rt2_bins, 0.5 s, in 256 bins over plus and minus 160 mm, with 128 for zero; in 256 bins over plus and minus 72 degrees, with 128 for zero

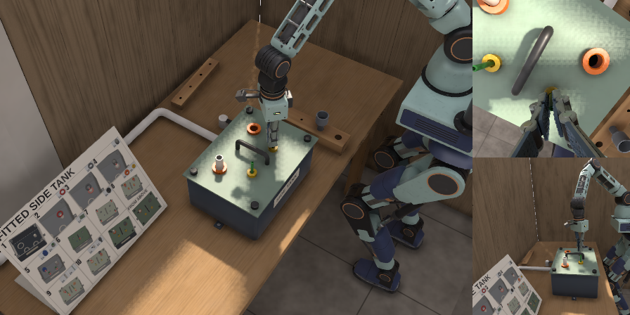R 368 373 190, -3 -2 -100, 72 -70 -1, 7. Base. Camera -113 1239 1324, 36 -52 -78, -82 -57 -1

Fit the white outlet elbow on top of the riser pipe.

0 128 128 128 128 128 128 216 128 128 128
